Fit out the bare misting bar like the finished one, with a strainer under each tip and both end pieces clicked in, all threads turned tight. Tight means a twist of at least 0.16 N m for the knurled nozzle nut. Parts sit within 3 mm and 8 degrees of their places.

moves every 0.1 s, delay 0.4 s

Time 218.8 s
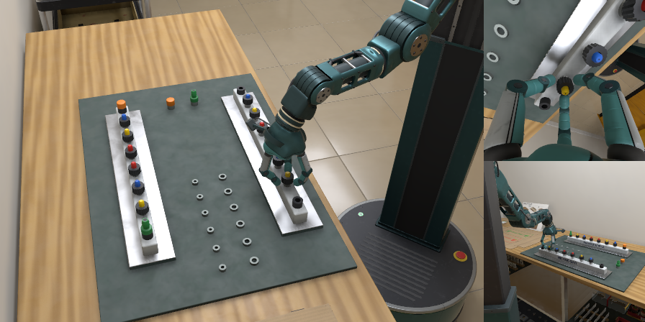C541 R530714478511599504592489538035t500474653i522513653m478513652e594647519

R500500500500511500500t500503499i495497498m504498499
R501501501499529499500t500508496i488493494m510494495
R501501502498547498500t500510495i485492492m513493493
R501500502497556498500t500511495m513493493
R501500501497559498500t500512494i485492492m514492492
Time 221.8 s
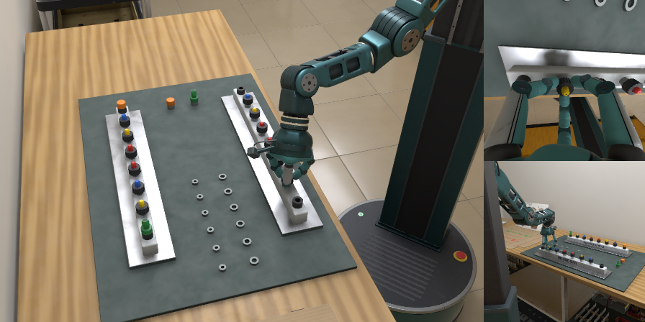C541 R531714478501599514527487595023t500481652i517510652m483510651e590644520

hold
Rt500511495i484491492m514493493
R500499500501501501500t500504498i493496497m506497497
R500499500500502500500t500499500i501500500m499500500
R501499500500499500500t500499500
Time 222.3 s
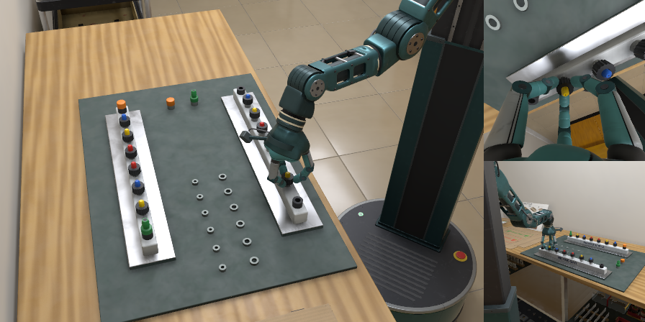C541 R530715478507599509566488575023t500481652i517510652m483510651e593647521

R501499500501493501500t500498500i501501500m499501500
R501500500502475501500t500498500i501501500m498501500
R502499500503456501500t500497500i502501500m497502500
R501499500503445501500t500497500i502501499m498501500
R501499500502441502500i502501499
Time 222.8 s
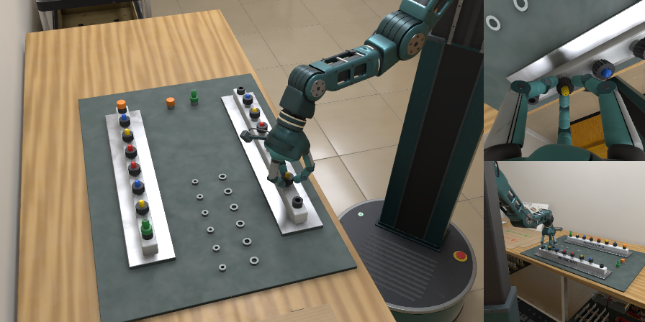C541 R530714478506599510565488575027t500479652i519511653m481511652e593647521

R501499500502439502500
R501500500503439502500t500499500m499501500
R501500501505440503500
R502499501506440504500
R502499501505440505500
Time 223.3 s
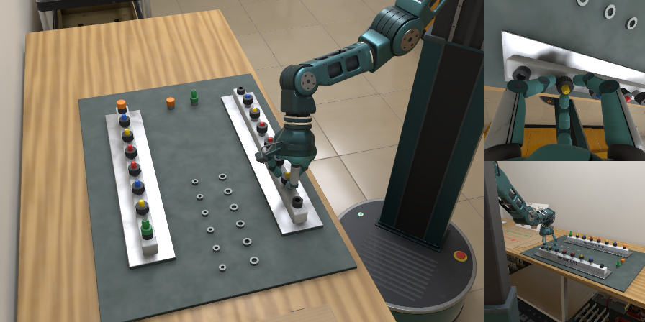C541 R531714478492599514485485598033t500475652i522513652m479512652e589644520

R501500501504440505500
R501500502504440505500
R500499502504440503500
R499500502503440502500
R498499501503440502500
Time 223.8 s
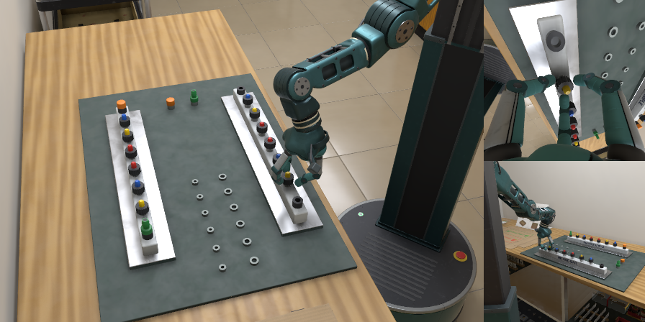C541 R531714478473596503408474529035t500474652i522513652m478513652e584636516

R499500501504440502500
R499500500504440502500
R499500500505440501500
R499500500507440501500
R498500499507440502500
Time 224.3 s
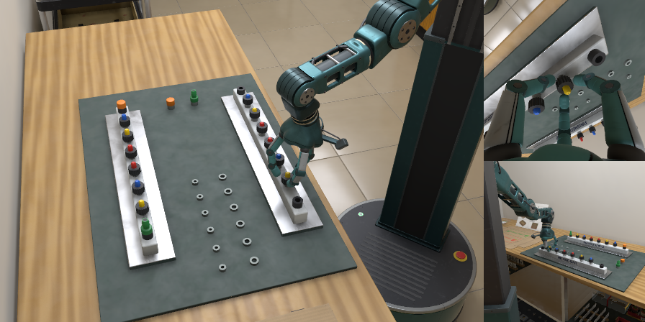C541 R531714479477595481428470438035t500474652i522513652m478513652e584635514

R499501498507440503500
R499500498506440504500
R500500499504440504500
R500500499503440503500
R500501499503440502500
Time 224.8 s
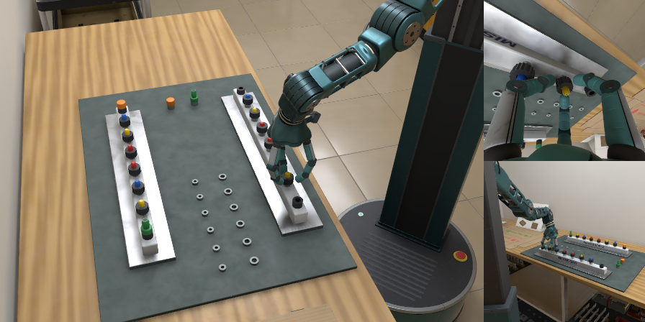C541 R530714478503598478536479409035t500474652i522513652m478513652e586636512

R499501499503441502500
R500502499503442502500
R500501500502457502500
R499500500501480501500
hold
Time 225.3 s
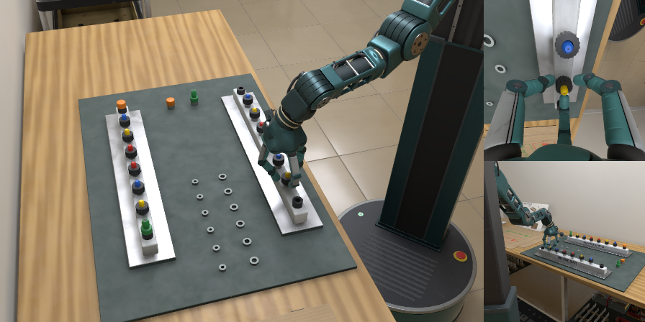C541 R531714478513599495599487491035t500474652i522513652m478513652e593644517

hold
hold
R500500501499502500500t500505500i496498500m503498500
R500500501499503500500
R500500501500504500500t500505500
R500500500500504500500t500505500i496498500m503498500
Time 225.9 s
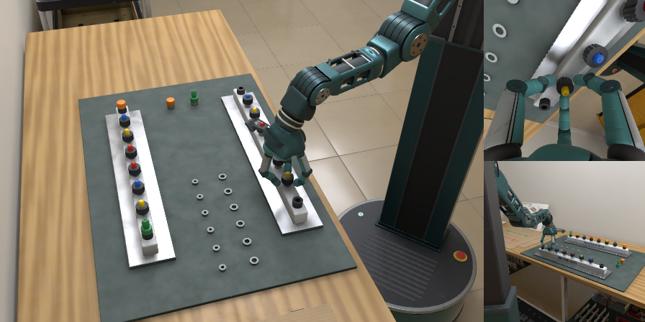C541 R530714478511599504591488539035t500474652i522513652m478513652e594646519

R500500500500506500500t500501500i496498500
R501500500500511500500t500501500i499499500m501500500
R501500501499528499500t500506497i493496496m507496497
R501501501498546498500t500512494i487492492m513492493
R501501502497556498500t500515493i483490491m516490491
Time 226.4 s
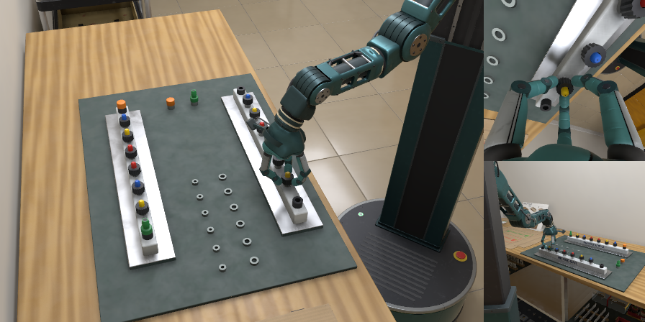C541 R530714478511599503593488534027t500479653i519511652m481511652e594647519

R501500502497559498500i485491491
R501500502497560498500i485491492
R501500501497560497500
R502500501495560497500
R502500501494559497500
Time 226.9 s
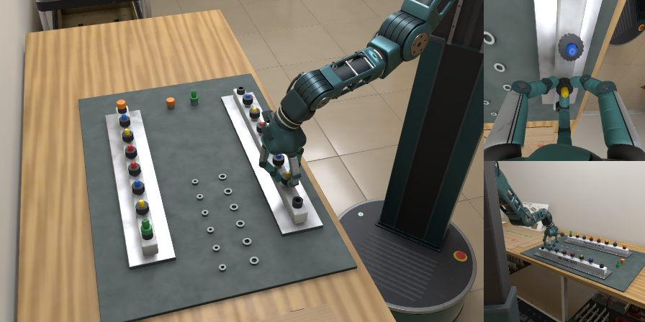C541 R530715478512599492596486475023t500481652i517510651m482510652e593645517

R502500501493559497500
R502500501493559498500
R502500500494559498500
R502500499495559498500
R502500498496560498500
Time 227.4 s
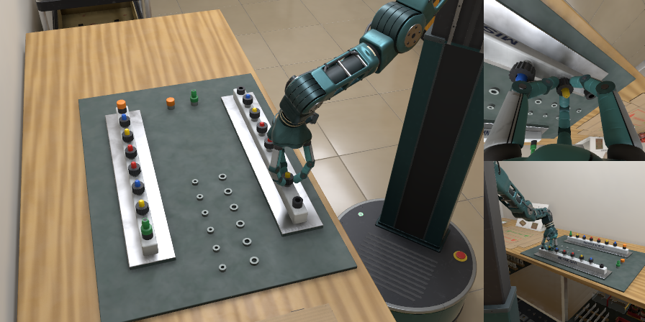C541 R531715478499597477521478405023t500481652i517510652m482510652e587636512

R501500498497560499500
R501500498497559499500t500512495i483490491m516490491
R500500498496559498500
R499500498496560497500
R499500498495559496500
